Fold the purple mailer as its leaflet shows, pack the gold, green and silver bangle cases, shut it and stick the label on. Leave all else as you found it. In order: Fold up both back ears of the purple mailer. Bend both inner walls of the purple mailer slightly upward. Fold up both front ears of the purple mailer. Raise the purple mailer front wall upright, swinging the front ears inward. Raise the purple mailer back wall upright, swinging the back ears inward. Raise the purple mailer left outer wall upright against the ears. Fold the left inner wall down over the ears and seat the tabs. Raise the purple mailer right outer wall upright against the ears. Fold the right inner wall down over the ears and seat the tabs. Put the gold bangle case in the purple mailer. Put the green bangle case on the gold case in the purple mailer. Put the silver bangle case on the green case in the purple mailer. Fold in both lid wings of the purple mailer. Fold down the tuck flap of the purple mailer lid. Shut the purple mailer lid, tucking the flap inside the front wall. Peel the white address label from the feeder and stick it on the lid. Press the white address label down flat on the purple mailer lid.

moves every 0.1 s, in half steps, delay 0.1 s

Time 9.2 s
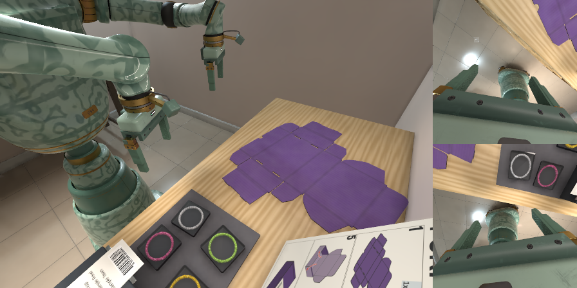C539 R459582344500600500475500403110e416498293 L498574431500600500475500403110e456524489

hold
B501502499
B503507495
R499500502 L499500502 B505514489
R501500503 B508522484
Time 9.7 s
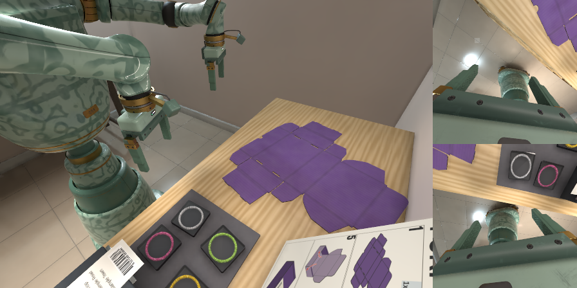C539 R460582345500600500474500404110e416498295 L500574431500600500474500404110e459524490

L501500503 B511529479
B513535475
B516541470
B519547466
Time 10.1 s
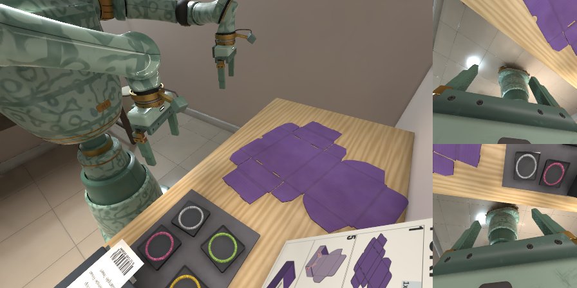C539 R465582350500600500466500406110e417498304 L511574433500600500467500406110e475524495

B520552462
B522556459
B524559457
B525562454
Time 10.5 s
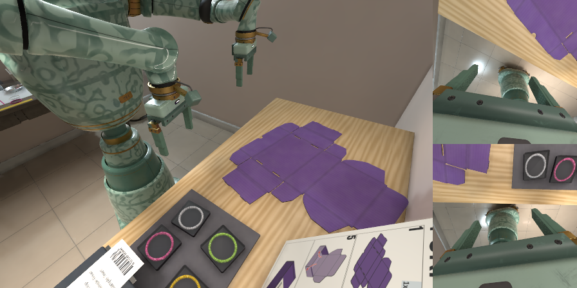C539 R474582359500600500454500411110e420498318 L532574435500600500454500411110e501524501

B526565453
B527566452
B527566452
B527566452
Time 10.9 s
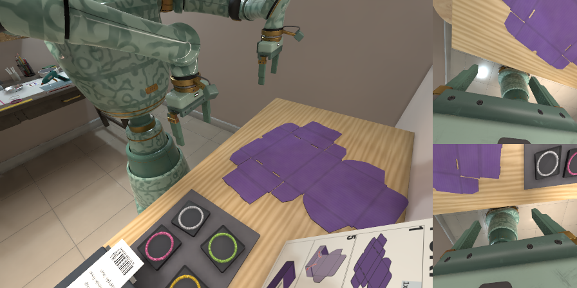C539 R485582366500600500443500418110e426498334 L552574434500600500443500418110e532524503

B526565453
B525562454
B524559456
B523556459
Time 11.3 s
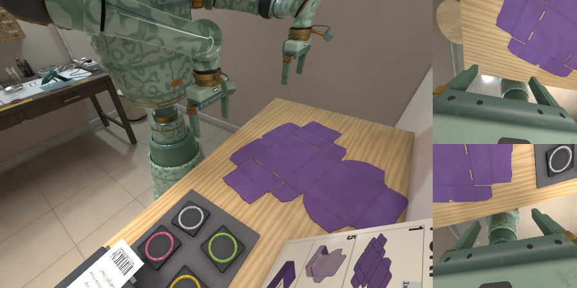C539 R496582372500600500432500427110e434498348 L572574430500600500432500427110e563524501

B521552462
B519548466
B516542470
B514535474
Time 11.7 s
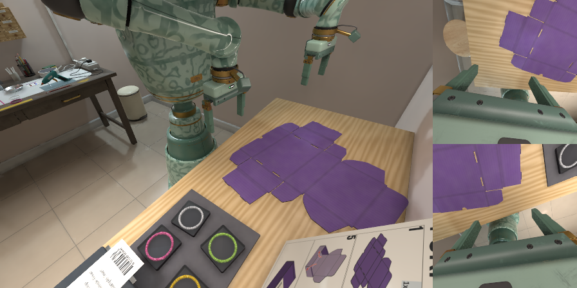C539 R507582376499600500424500435110e441498358 L589575424500600500424500435110e586524496

B511529479
B508522484
B505515489
B503508495
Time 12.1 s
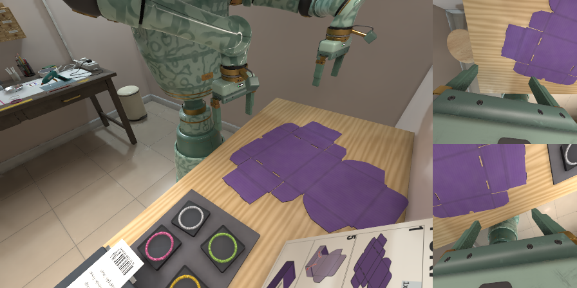C539 R511582376499600500421500438110e445498363 L595575422500600500421500438110e596524493

hold
hold
hold
hold
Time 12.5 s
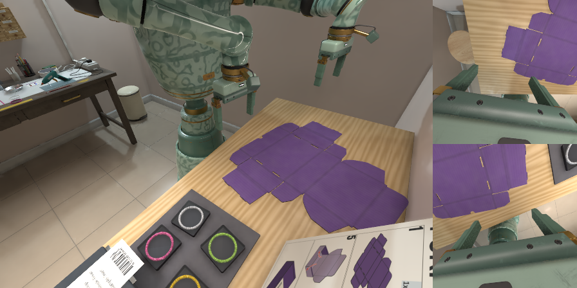C539 R511582376500600500421500439110e446498363 L595574421500600500421500439110e597524493

hold
hold
R502500505503504499500
R508500512506508496500e500502500
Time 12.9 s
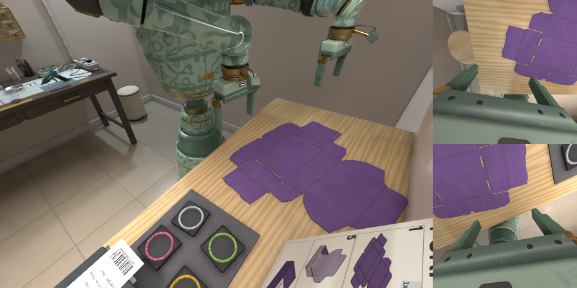C539 R511582377500600501420500439110e446498363 L595574421500600500421500438110e597524493

R514500522510512492500e500500500
R520498529516518490500e498502499
R526496536519524487500e498502499
R534494542524530487500e498504499
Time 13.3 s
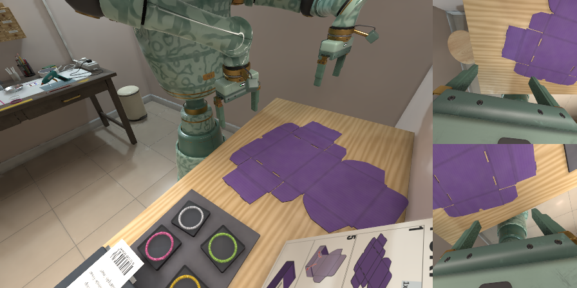C539 R516582383508599511413513451110e446499363 L595574421500600500421500438110e597524493

R540490549531536485500e498504499
R547484552536542483500e496508498
R555476553540548483500e496506498
R562468552548556482500e496506498
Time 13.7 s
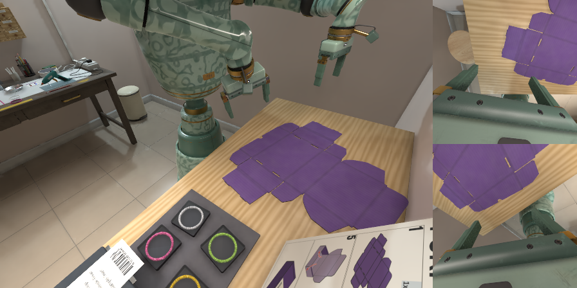C539 R526579393526592530406531486110e446500363 L595574421500600500421500438110e597524493

R568458548554562483500e496510498
R574448540559568485500e496512498
R577440528567574488500e496512498
R580434512572580491500e495514498
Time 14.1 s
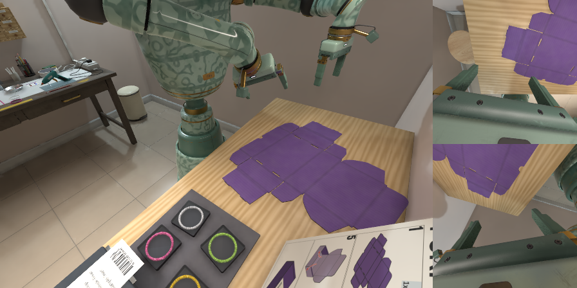C539 R542568402554571546418533547110e446502363 L595574421500600500421500438110e597524493

R581430490578584491500e495514498
R578428469585586492500e496514498
R570434446588588494500
R559442423593592494500
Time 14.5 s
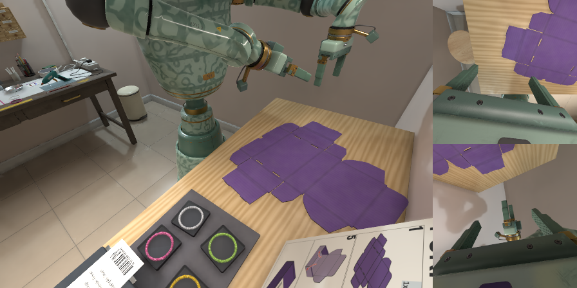C539 R560552394587538531475480595110e446504363 L595574421500600500421500438110e597524493

R544456402595594493500
R526472384597596493500e496516498
R507492374595598493500e500510500
R483512372593598489500e500512500
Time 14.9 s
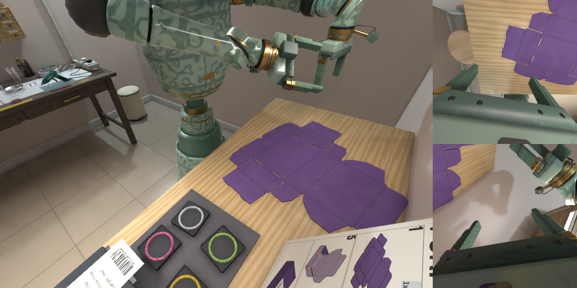C539 R564548369595527485531421553110e446507362 L595574421500600500421500438110e597524493

R460530375589600487500e500516500
R439546383582600489500e500516500
R420556396573602489500e502512501
R403560413564602489500e504512502
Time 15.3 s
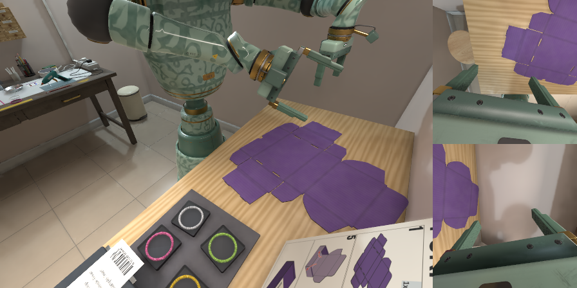C539 R553557347574539445535408482110e446510362 L595574421500600500421500438110e597524493

R398554430555598490500e505510502
R408540446548592491500e512504503
R427522458545586492500e522500505
R446506474544578491500
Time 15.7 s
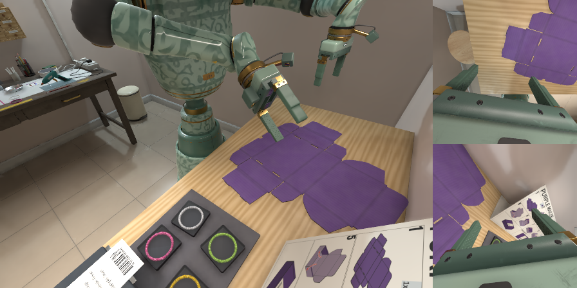C539 R534566334533560427498423436110e447511363 L595574421500600500421500438110e597524493

R463496490542570490500
R472492503541562492500
R482488516543556493500
R489486526543550493500e525492509
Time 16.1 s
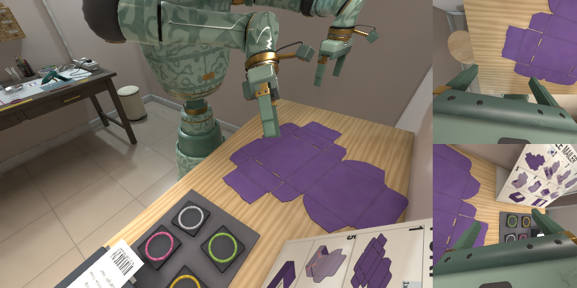C539 R527564335503583444456451425110e453509364 L595574421500600500421500438110e597524493

R496484533541544492500e523496508
R502482538540538494500e522494510
R508478541538532493500e525492509
R512476542536528492500e516492507
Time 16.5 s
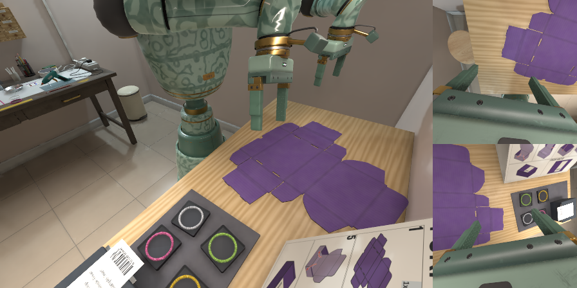C539 R528561342497594467435473429110e457508366 L595574421500600500421500438110e597524493

R511476540534524493500e519494506
R512476536529518493500e517494506
R514478533525514494500e513494506
R512480527521512496500e510494507
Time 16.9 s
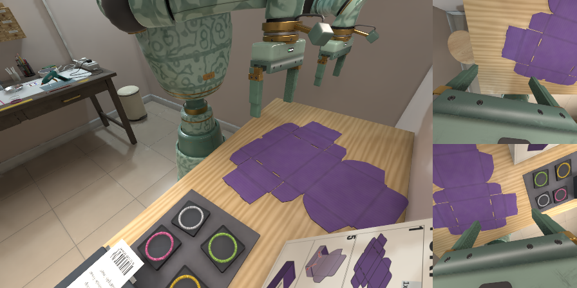C539 R531555351499600492423494436110e460507367 L595574421500600500421500438110e597524493

R508484521517508497500e507496503
R506488516512506497500e504498502
R502492510507504499500
hold
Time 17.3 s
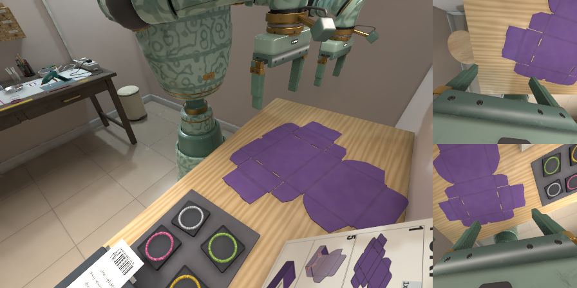C539 R532553354500600500421500439110e461506368 L595574421500600500421500438110e597524493

R499498502
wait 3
R500502500
R500506500e501506498 L499498502e503502499
R500512500e500512496 Le504504500
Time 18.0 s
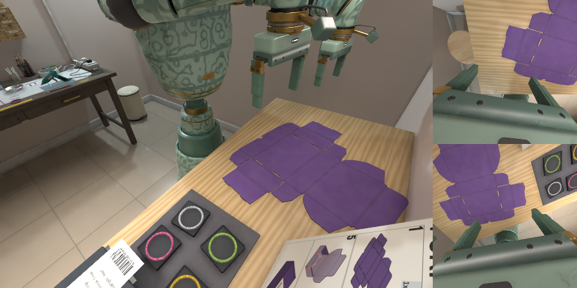C539 R532554354500600500421500439110e462506368 L595574422500600500421500438110e597524493

R498518499e498516495 L500496500e507508499
R498522499e499520493 Le507510499
R499526502e500524491 Le509512500
R499530502e500528491 Le510512498
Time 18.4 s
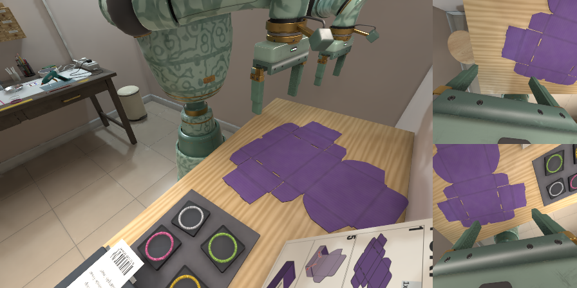C539 R532558353500600500421500439110e461511366 L595574421500600500421500438110e599526493

R500534500502500501500e499530488 Le510514498
R500536500e499534487 Le512516497
R499540502e498538486 Le512518497
R500540500e498538486 Le512516497
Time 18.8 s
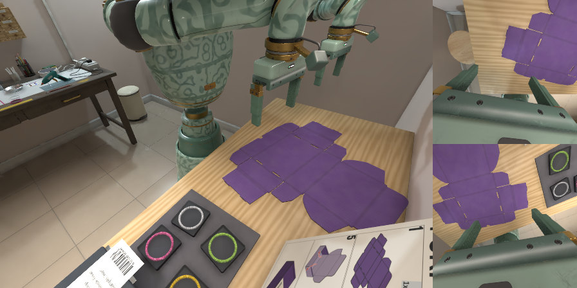C539 R532567354499600500421500439110e461518364 L595574421500600500421500438110e601530492

R500542500e498538486 Le512516497
R499542502e498538484 Le511516494
R499540502e497538483 Le511516494
R500540500e497536483 Le511516494
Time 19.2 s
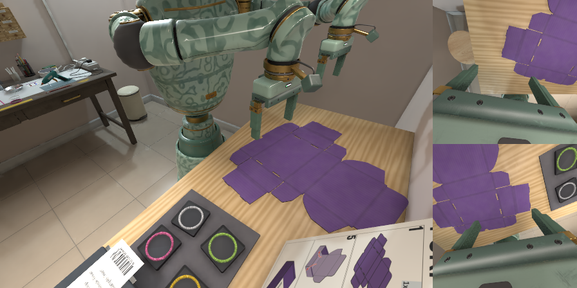C539 R532576354499600500421500439110e461527360 L595574421500600500421500438110e604533491

R500536500e498534486 Le511516496
R499534502e498532486 Le509514495
R499530502e497526488 L499500502e509512495
R497528501e499524488 Le506512496
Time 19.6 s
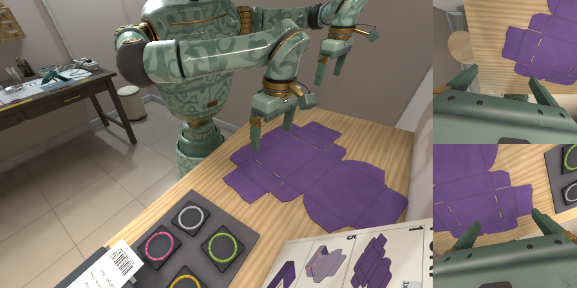C539 R532584354499600500421500439110e460534357 L595574421500600500421500438110e606537490

R500522500e498518490 Le506508496
R499518502
R499512502e498508495 L499502502e503506497
R499506502e497502497 Le502506496
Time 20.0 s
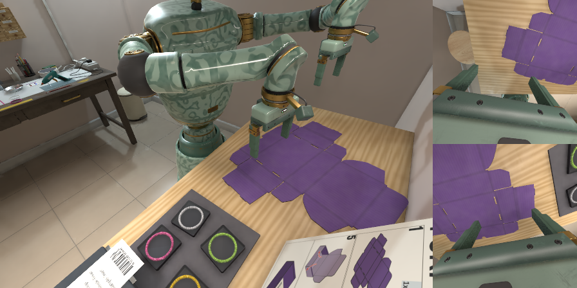C539 R533589353499600500421500439110e460536356 L595574421500600500421500438110e607538490

R499504502500500500500e496500498
hold
hold
hold
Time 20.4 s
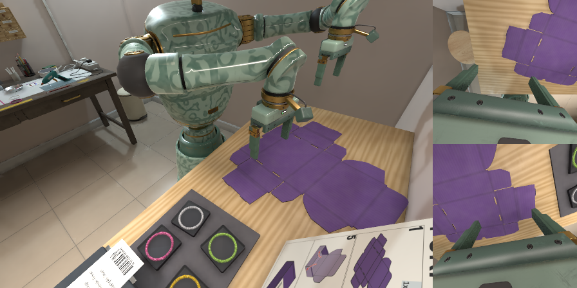C539 R532589354500600500421500439110e460536355 L595574422500600500421500438110e607538490

hold
R517524486 L499518473
R535546472 L497540444
R540554465 L498562418
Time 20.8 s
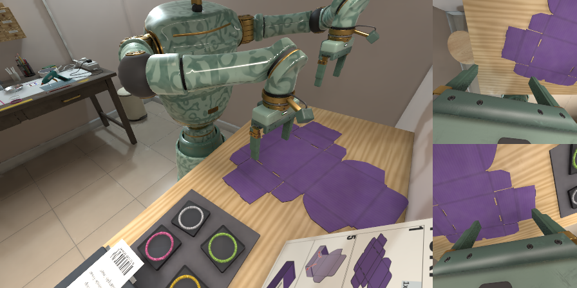C539 R535593352499600500421500439110e464540357 L595577418500600500421500438110e606541484

R535546470499500497500 L496572402
R520526485 L494574396
R506508496 L492572400
L494558421
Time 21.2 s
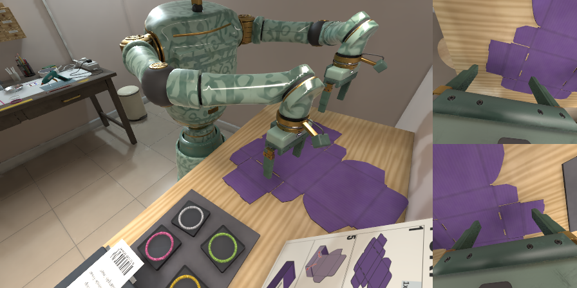C539 R541600346500600500421500439110e469544359 L594592397499600502421500438110e598551464

L496540446496502498500
L499522469
L499510487
L500504496
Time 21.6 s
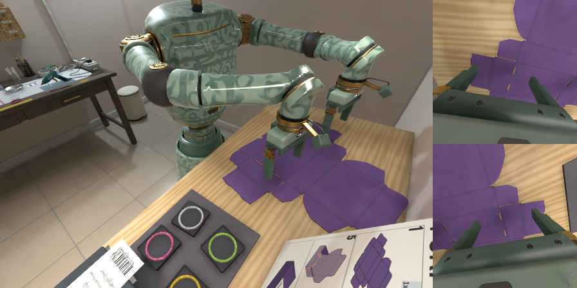C539 R541600346500600500421500439110e469544359 L593600386500600501421500439110e593554457

hold
hold
hold
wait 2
R500528485501500498474 L509528489499500502474
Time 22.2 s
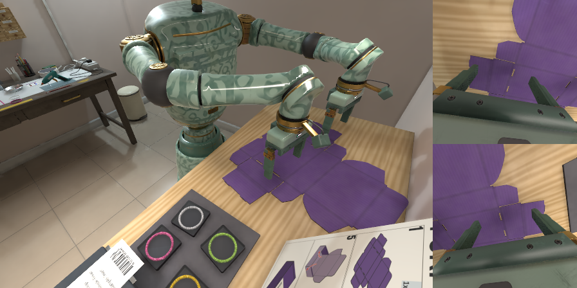C539 R541601346500600500421500439110e469544359 L593601386500600500421500439110e593555457

R500558467504500495460 L521556479496502505460
R500574461505500494460 L524574476495502506460
R500574467503502493483 L522574479495500506483
R499558482 L512560488497500503500
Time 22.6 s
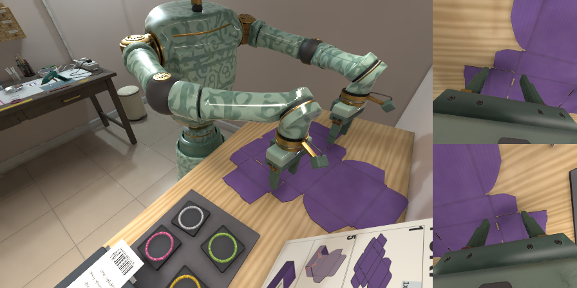C539 R541615339504600504420505440060e470554360 L598615381495600498420494440060e588562454

R499538493 L503540497
R500520500 L500522500
R499512502 L500510500
hold
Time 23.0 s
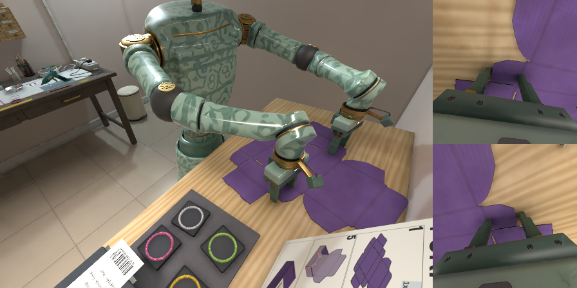C539 R541619338505600503420506440060e471556361 L598619380496600497420494440060e587564453

hold
R505508504503500499500 L496506498
R509504509 L493504497
R516502514 L486504492
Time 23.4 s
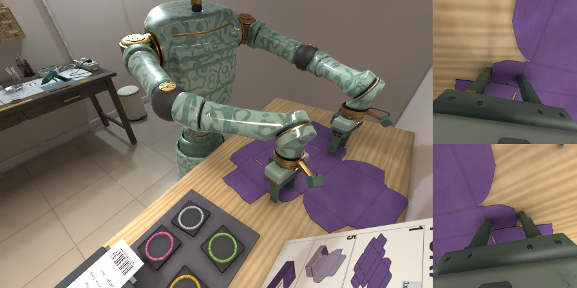C539 R541619338504600502420505440061e471556361 L598619380496600497420496440060e586564452

R520502518 L480502486
R514502513502498496500 L482502487
R512498512503498497500 L483500490
R514492513499498502500 L481494489501502498500
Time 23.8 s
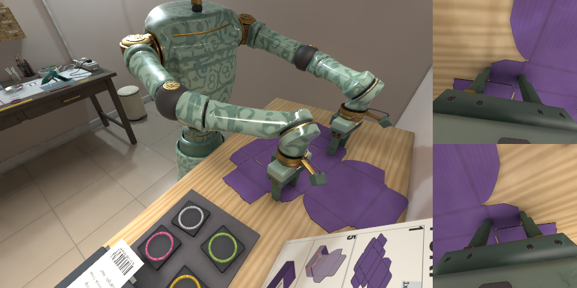C539 R543619339503600502420504439062e473556362 L598619380497600498420497440061e586564452

R514484513495498506500 L481486489505502494500
R515478516491500509500 L479478488507502490500
R518476519491500511500 L478476486509500489500
R520480520491498509500 L478478486509500491500
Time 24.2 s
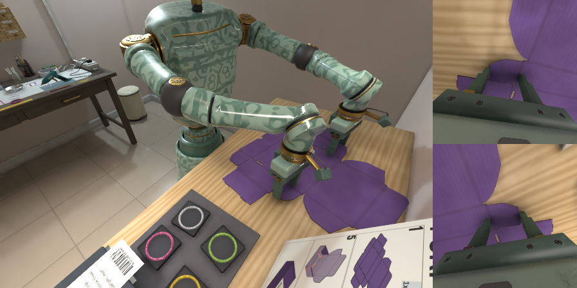C539 R543616339494600495420493440063e479553365 L597616379506600504421507440062e583560447

R516484518496498505500 L480484486504502495500
R500494504509498491500 L496494500491502509500
R483506490520498474500 L516506514480502526500
R480520486527500464500 L519522517473500536500
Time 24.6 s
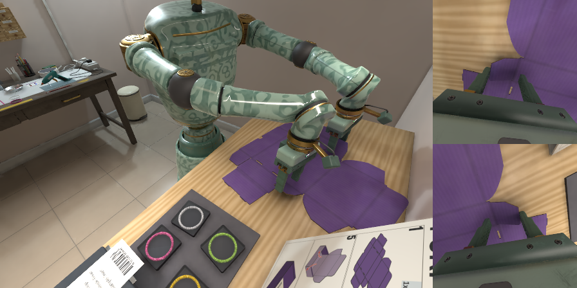C539 R543614339497600498421496439060e475553363 L597614380503600503420504440060e585560450

R487524490528500462500 L513524510471500535500
R501516503525500469500 L498516499475500531500
R513500510520500474495 L487502490480500526495
R516486514520500474500 L481486489480500526500
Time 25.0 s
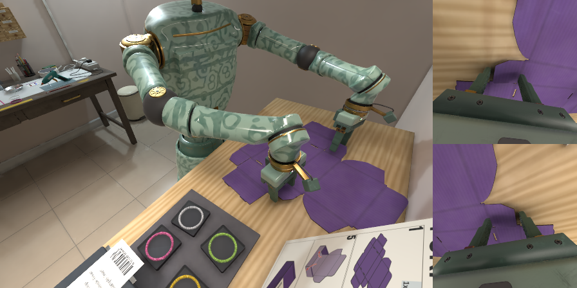C539 R542617339518597514423523441060e464559358 L598618380482597486422477442060e590566458

R516474514521500472500 L481476489478500530500
R520466520521500472500 L474466484479500528500
R526464525520500474493e485502495 L469464477481500527493
R526466520515500482500 L472468479487500518500
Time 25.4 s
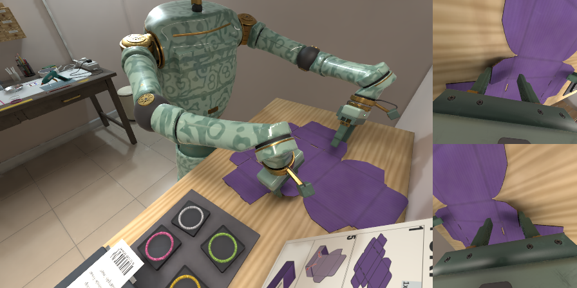C539 R545611341536589527429545446050e459560357 L595612378464589473429455446050e592568461

R529468524509500489490 L470470480491502511490
R533482528 L463482475
R538498532501500498494 L459498470499500502494
R538516532 L459514470
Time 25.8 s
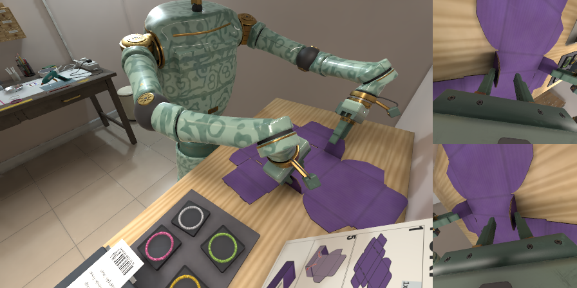C539 R552607346542585532433553449035e463560358 L588607373458585468432447449034e589567458

R537526530 L462526472
R529534524 L470534480
R519534517 L478534486
R509522509 L490522493
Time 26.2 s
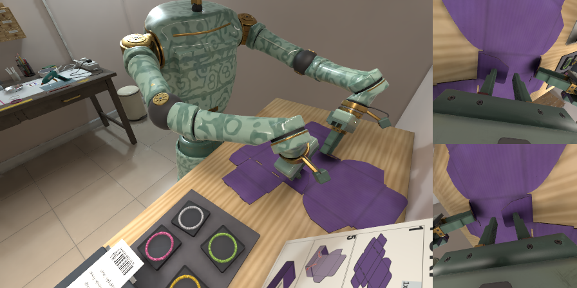C539 R559613352542585532433553448035e469563362 L581613367458585469432447449034e585570454

R501504503 L496504500
R489476495497500501500 L507478510501500498500
R472450490495500506519 L517452525505500494519
R437436489490500513500 L527436558511500485500
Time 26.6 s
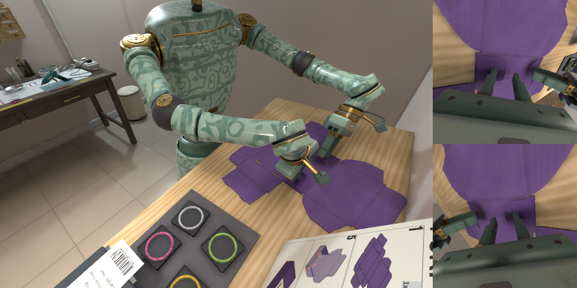C539 R558611352541586531432551448035e467561360 L581612368459586469431449448037e587568456

R405444492485500519521 L532442589516500479515
R386476490481500527500 L539474608520500476500
R381508486480498530508e426468475 L544508612520500474508
R383532482480498530500 L547534609523500473500
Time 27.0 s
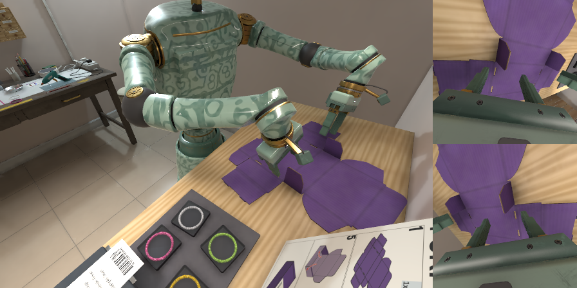C539 R538603350527594519425533443075e450553353 L589603387474594479425467443075e599565471

R387544482481500529505 L545544604523500473505
R410540486483500523500 L535538584519500478500
R435528488488500517500 L526528560514502484500
R461516494492500512500 L517516536510502492500
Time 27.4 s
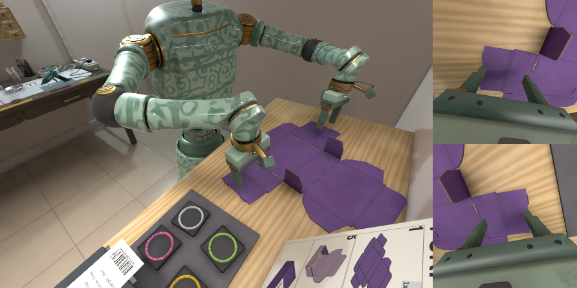C539 R517611346510599506421512439080e439552351 L597611406492599492421489440080e603565483

R481508498 L508508517
hold
L501500503
hold
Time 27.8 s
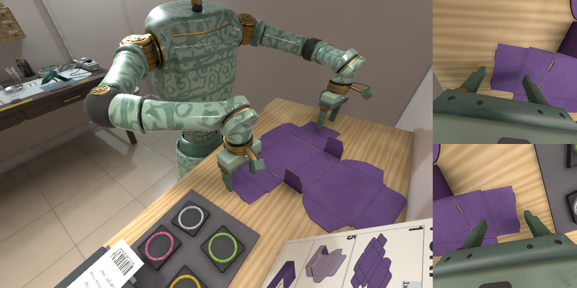C539 R513613346506600504421507439080e438552351 L599613410494600496420493440080e603565484

L499498502
R499504502 L497502501
R505526509499500502500 L486524496501498498500
R510544516499498502500 L475544493
R514534517 L474534489
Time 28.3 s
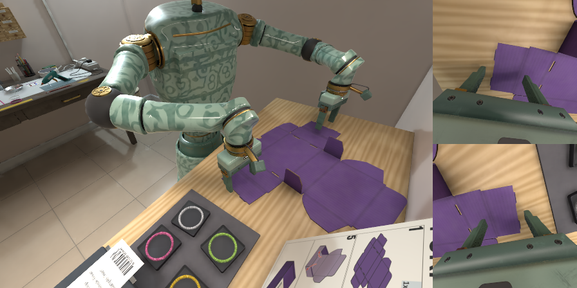C539 R514617347505600504421507439080e440554352 L597617409495600496420494440080e602567483

R515510516 L479510488
R512502512 L486502492
R509500509500500500500 L490500493500500500500
R511492509496500505500 L490492493502500495500
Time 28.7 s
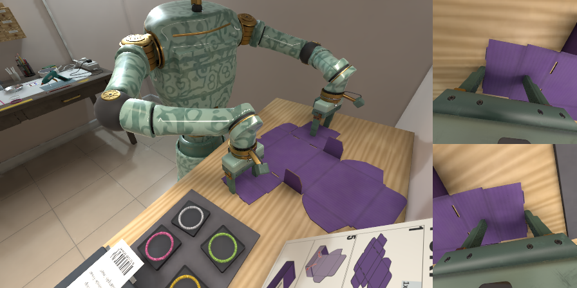C539 R516619348503600502421504439082e442555352 L595619408497600498421497439082e601568481

R511484509491500509500 L490484493507500490500
R510480511490500513500 L486480492511500485500
R511482514488498517500 L484482491514502484500
R514484513485498518500 L483484488515502482500
